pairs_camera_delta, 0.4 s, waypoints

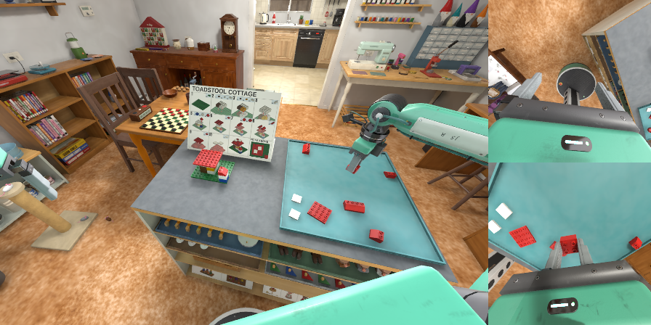R 384 11 617, 1 73 69, 76 -45 47, 31. L -449 87 340, 0 74 68, 81 -39 43, 110. Base. Camera 560, 0 -73 -68

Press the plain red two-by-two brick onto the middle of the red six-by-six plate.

R: position x=-141 y=-21 z=+21 rotation rx=-0.5 ry=-7.0 rz=-5.6 grip=-10 | L: position x=+0 y=+0 z=+0 rotation rx=+0.1 ry=+0.1 rz=-0.1 | base forward=+0 left=+0 turn_left=+0.0
